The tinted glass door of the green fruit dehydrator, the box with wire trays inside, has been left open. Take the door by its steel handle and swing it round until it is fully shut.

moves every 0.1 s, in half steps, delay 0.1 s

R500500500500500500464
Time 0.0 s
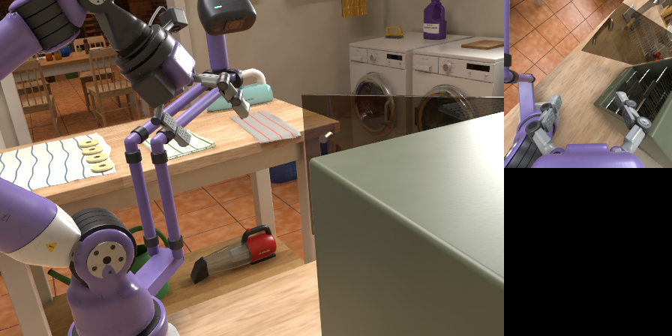C521 R487545397548583530587461471082

R511494513501500502500
R526482532501498506500
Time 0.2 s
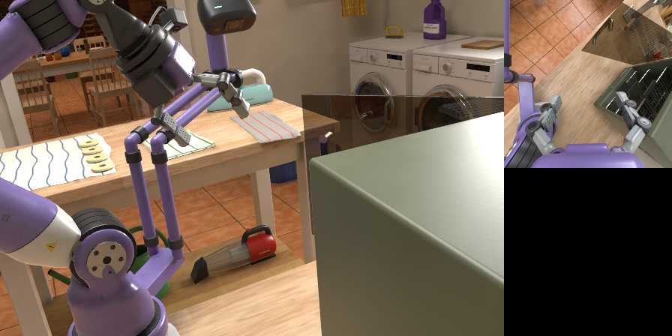C521 R488544398547583530587461471082

R542474551502498508500
R554468567503498507500
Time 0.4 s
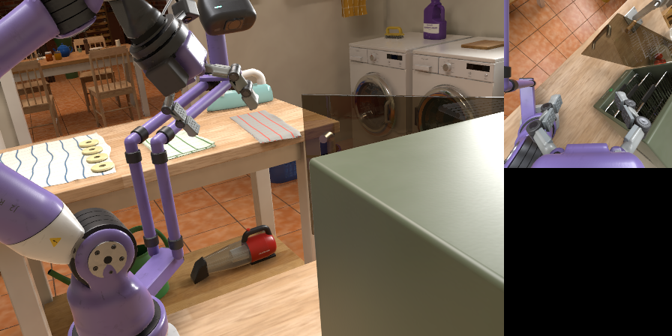C521 R493542403544585531589465471067

R561466575503498507500
R562470579505500506500
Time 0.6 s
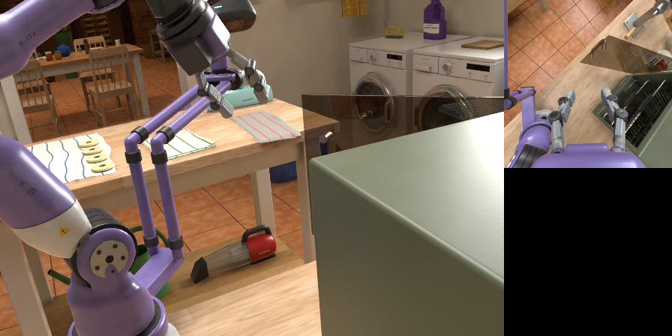C521 R499538411540586531590468472045

R562476579505502506500
R561484577504502509500
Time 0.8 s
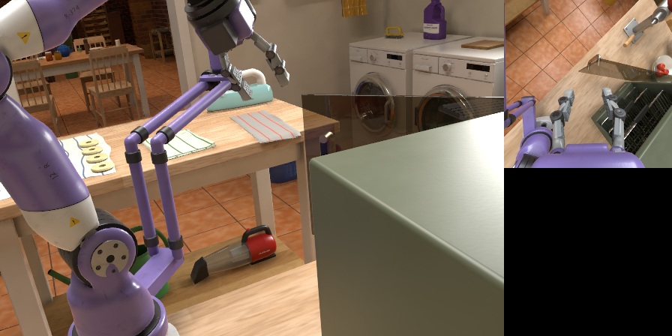C521 R506535420538587532591471471046

R557496568503504510500
R550510558498506510500
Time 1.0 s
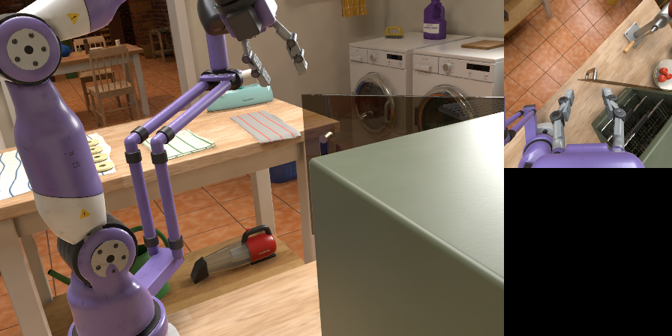C521 R513534428534588532592475469046

R541518545494506512500
R534526528491506513500
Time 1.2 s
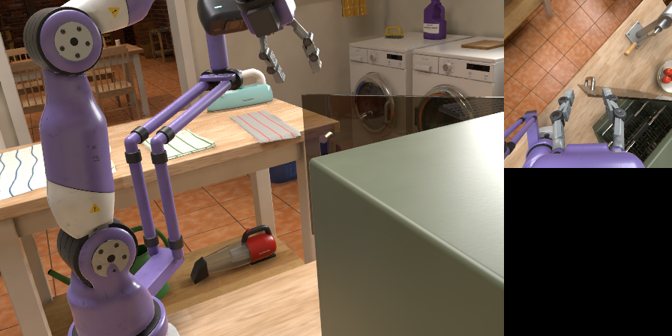C521 R518537433530592527592480467046

R522522514494504510500
R510510506497502504500
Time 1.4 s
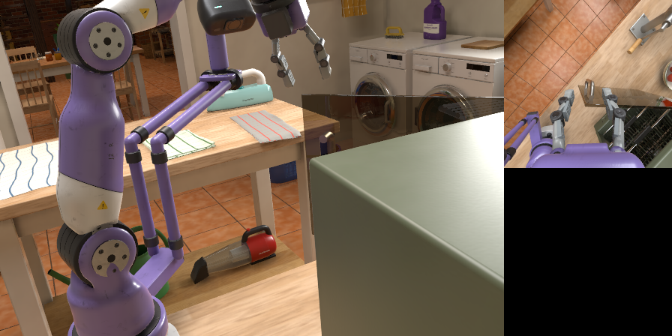C521 R520539435527593525593482467046

hold
hold
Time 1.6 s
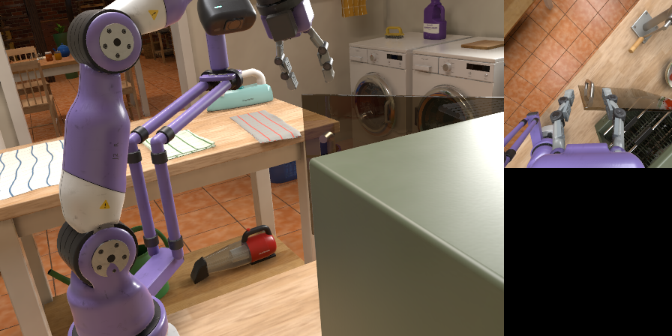C521 R520539435527593524592482466046

hold
R502502499
R509518500493504508500
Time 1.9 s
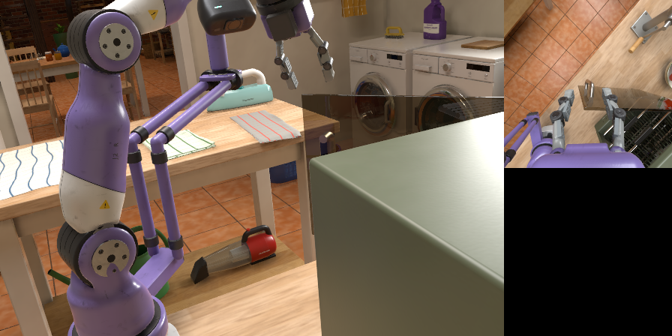C521 R520539435527593524592482466046

R515536499486510518500
R517546498481512520500
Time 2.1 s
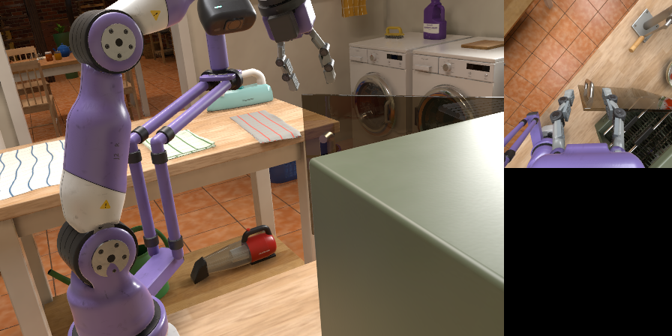C521 R521542435523595520592485465046

R514548493479512521500
R513548489479512521500
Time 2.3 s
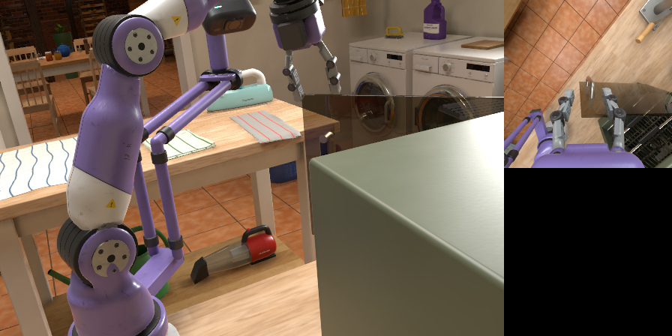C521 R523548434516598512592489462046

R511548490481512520500
R509542491484510519500
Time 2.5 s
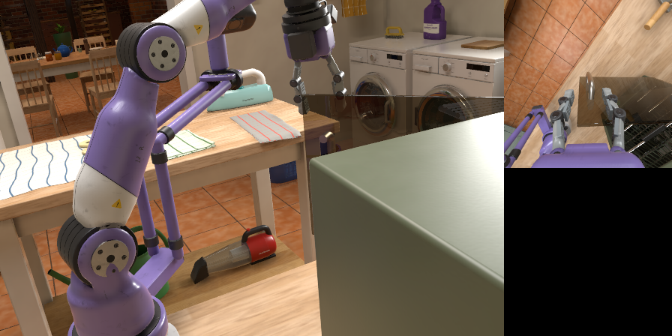C521 R524553433508600504591494458046

R505534493487508515480
R504526494490506511500
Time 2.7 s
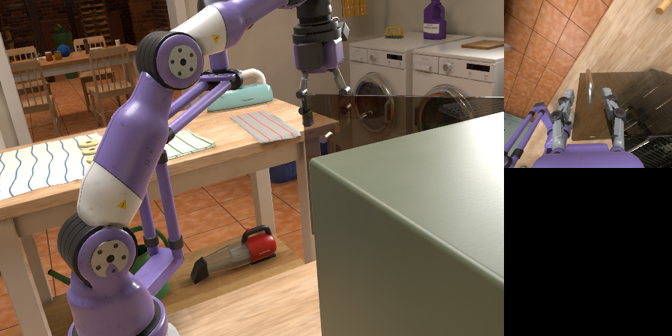C521 R525557432501600498589498455046

R502520495493504508500
hold
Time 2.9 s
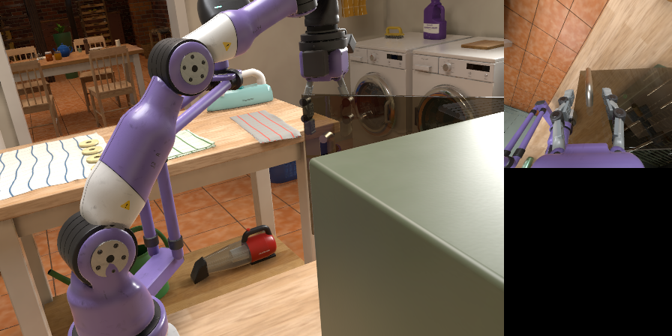C521 R526560432497600494588500453046

R500502500
hold
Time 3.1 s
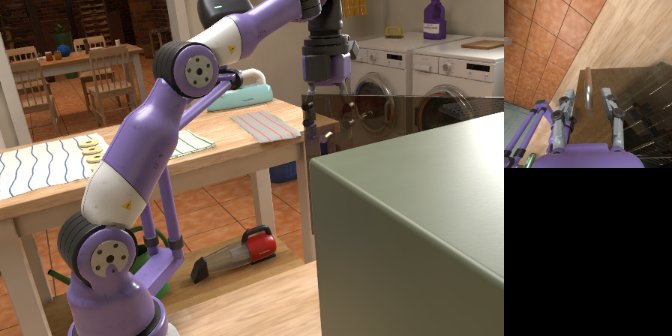C521 R526561431497600493588500453029

R500500500500500500474
hold
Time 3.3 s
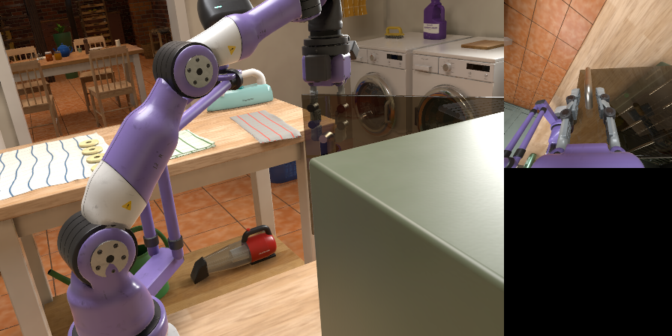C521 R526561432497600493588500453023

hold
hold
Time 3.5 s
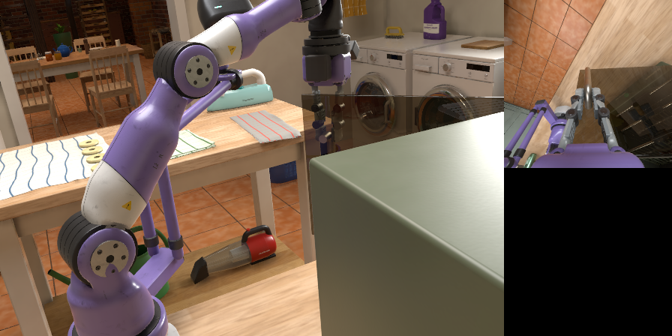C521 R526561431497600493588500452012

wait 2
R489500487499494503500
R482500471499488503500
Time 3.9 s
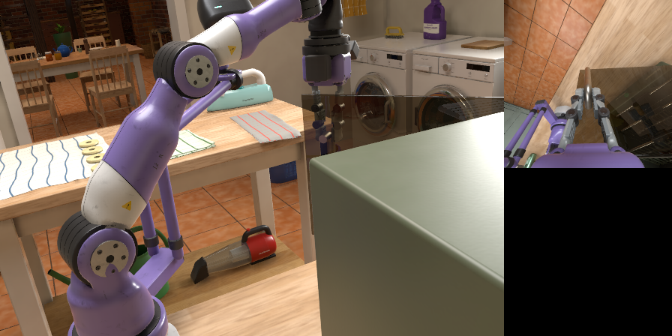C521 R526561431497600493588500453012

R474500455498482505500
R470500441497476508500
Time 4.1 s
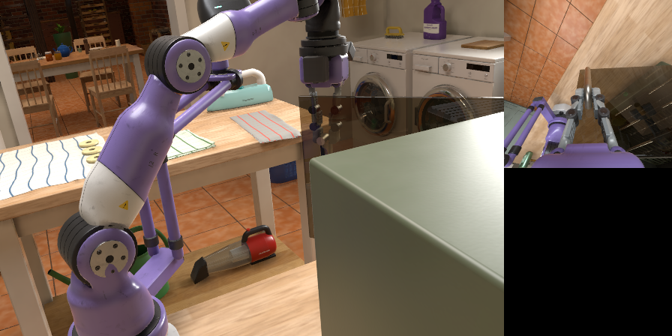C521 R523561427496600493591500458013

R470500432498474510500
R472500427496472511500
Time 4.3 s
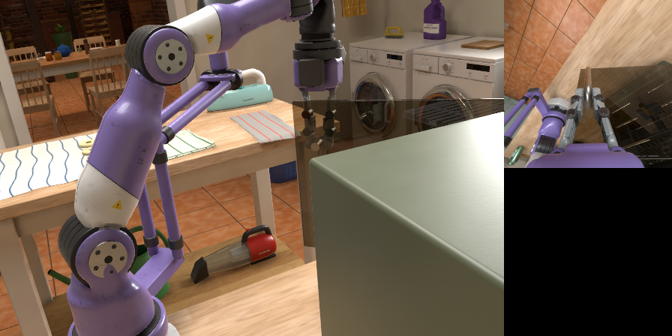C521 R520561420494600492594503467013

R474500424495472509500
R480500421495472509500
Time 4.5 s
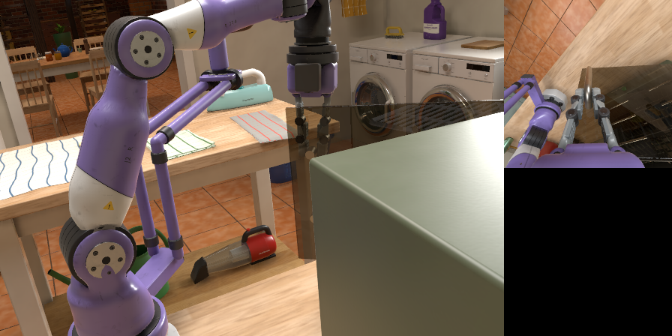C521 R517561412492599491597505478013

R484500421494470510500
R489500421493470508500
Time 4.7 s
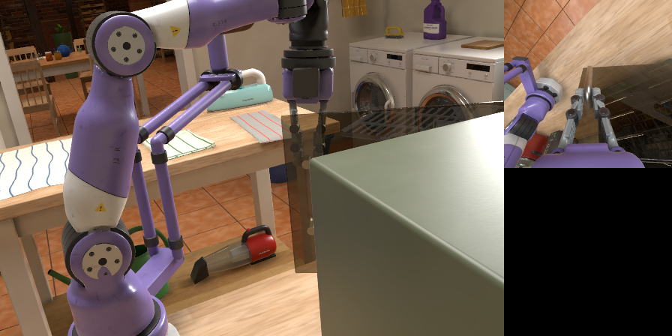C521 R515561404491599489599508488013

R495502420493470508500
R498502421493472508500
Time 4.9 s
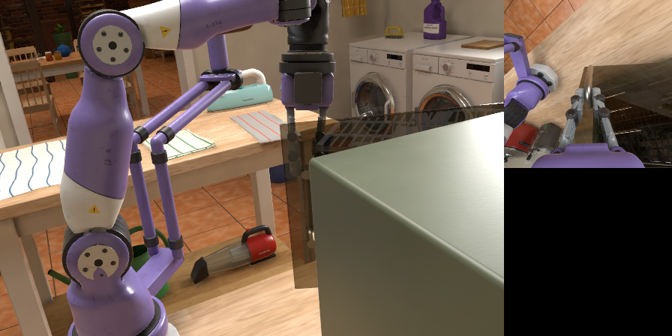C521 R514561395490598486600510499013

R503502428493474508500
R505502436493476508500
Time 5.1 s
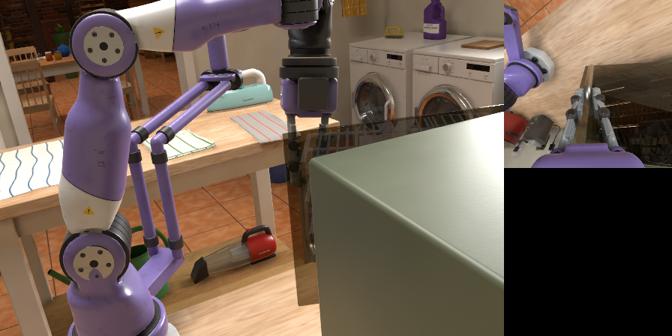C521 R514561387490598483599512509013

R507502446494480505500
R507502454494482505500
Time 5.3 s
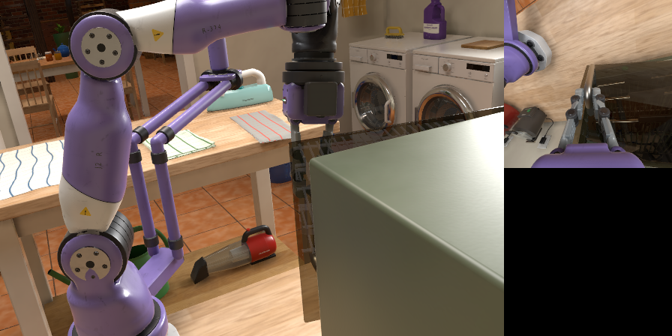C521 R515561380489597480597514517013

R507502463494486505500
R505502469495488504500
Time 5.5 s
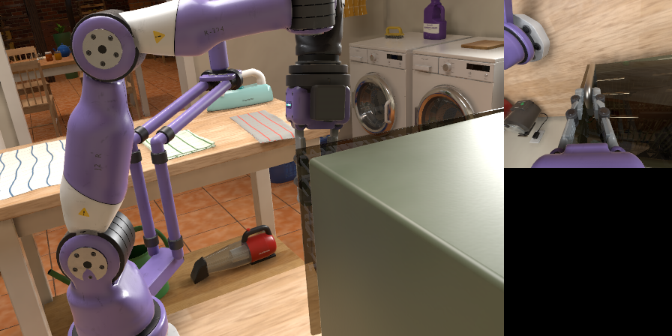C521 R516561375490597478596516524013

R504502476497490504500
R503502483497494504500
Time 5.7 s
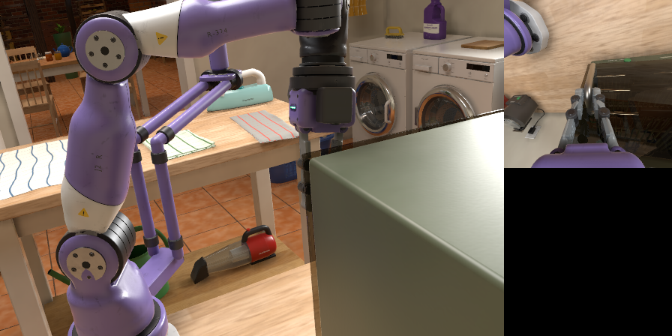C521 R516561372490597477595516527013

R500502491497496504500
R500502496
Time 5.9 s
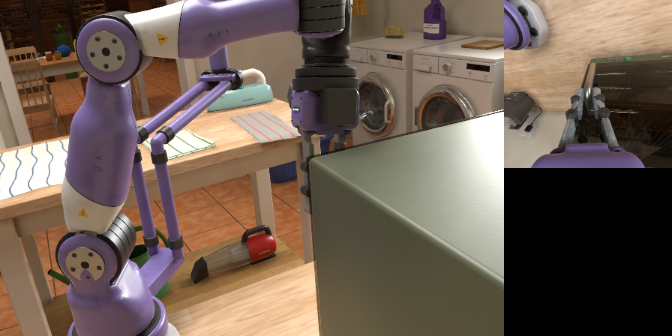C521 R517561371490597477595517528013

hold
hold
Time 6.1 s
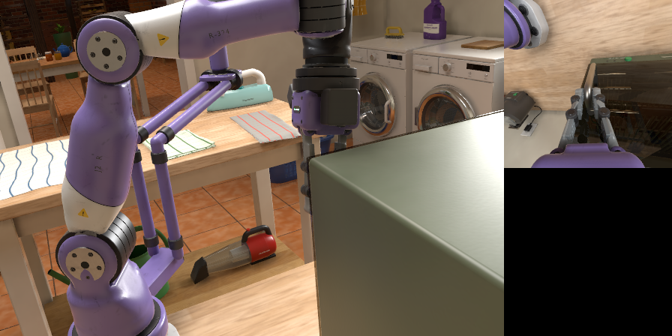C521 R517561371490597477594517528013

R500502496496498502525
hold
hold
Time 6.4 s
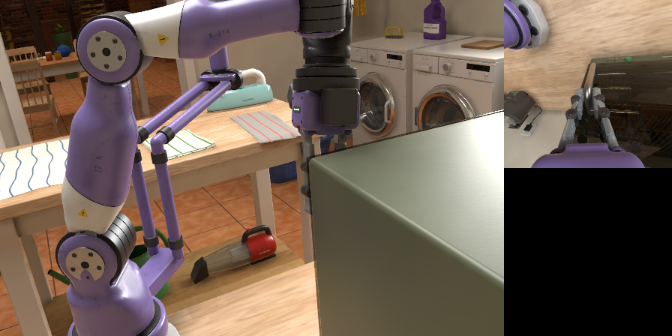C521 R517561372490597476594517529013

R500502496498500501500
hold
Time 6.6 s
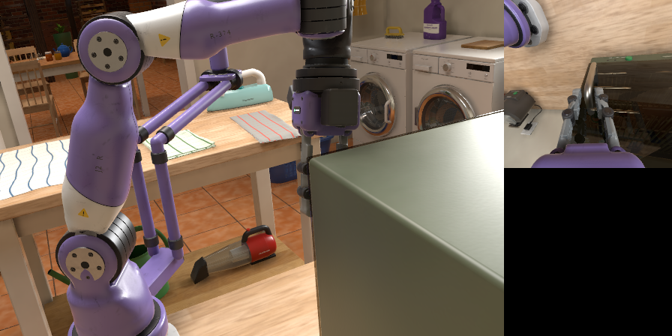C521 R517561371489596475594518529037

hold
R497492512497496499540
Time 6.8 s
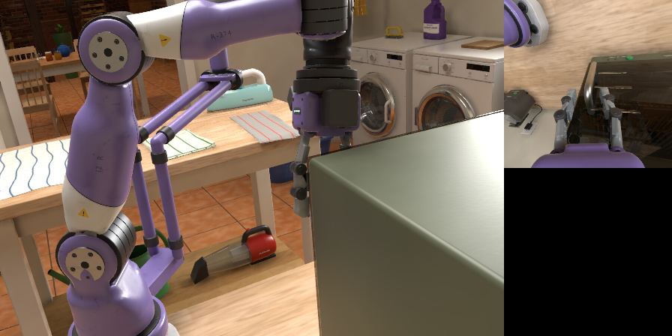C521 R517561371489596475594518528038

R491482531492490497540
R488474544489486496534
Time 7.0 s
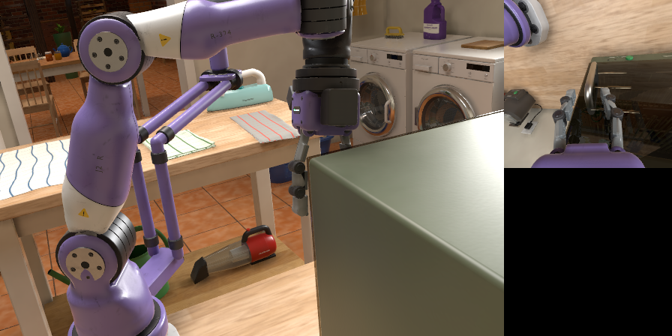C521 R516560373491596473594518530058

R486470549493488495500
R484472545497490493500
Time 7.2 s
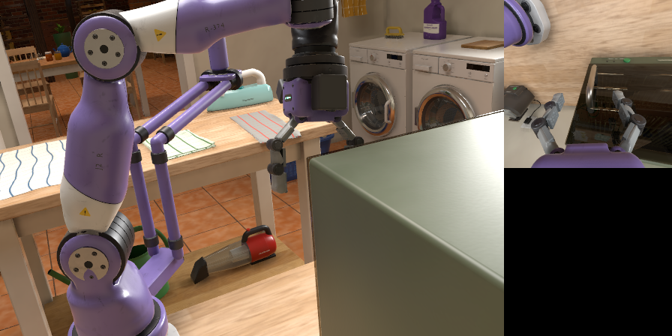C521 R514556379495595468592517535078

R486474540500492491500
R489482528503496492500
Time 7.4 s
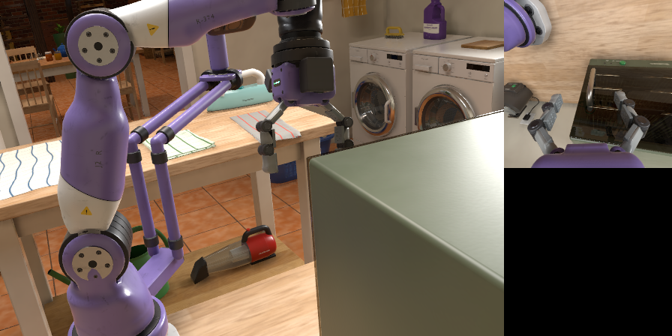C521 R513554383498595468592515537082

hold
R499500503
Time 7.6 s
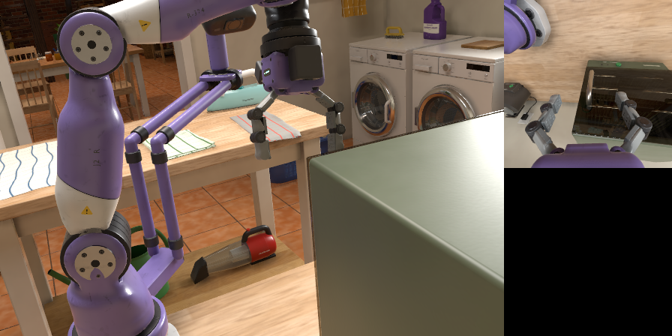C521 R512552385501595469591512539082

hold
hold
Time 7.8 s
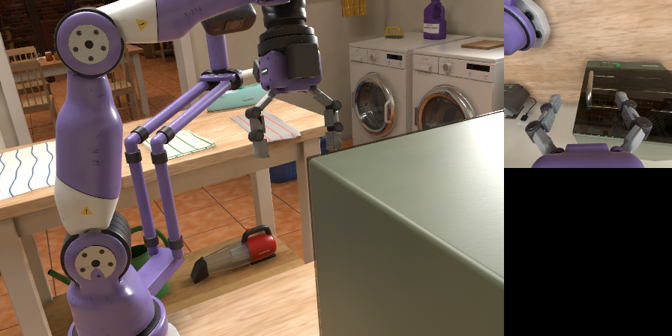C521 R512552386501595469592512539082

hold
hold
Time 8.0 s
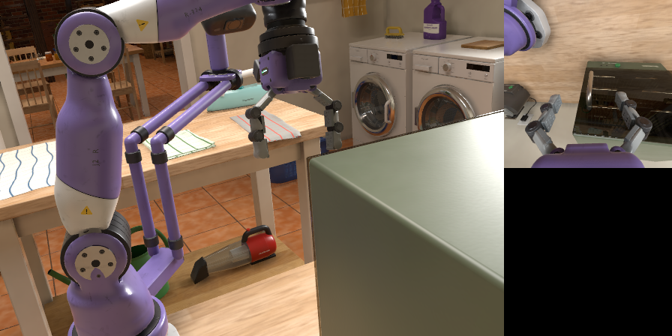C521 R512552386501595469592512539082

hold
hold
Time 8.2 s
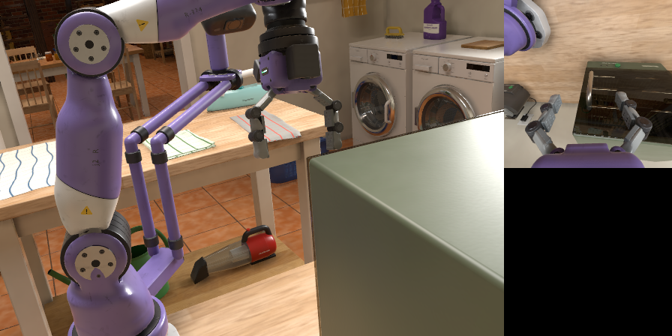C521 R512552386501595469592512539082

hold
hold
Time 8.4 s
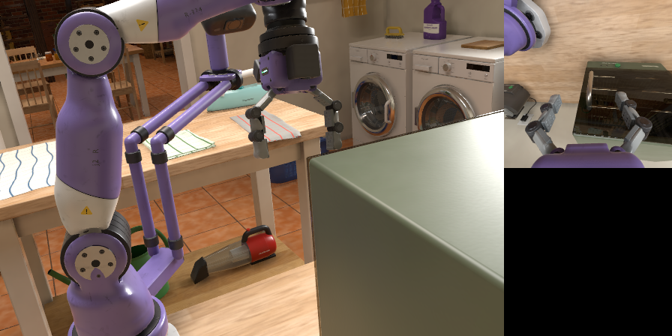C521 R512552386501595469592512539082

done
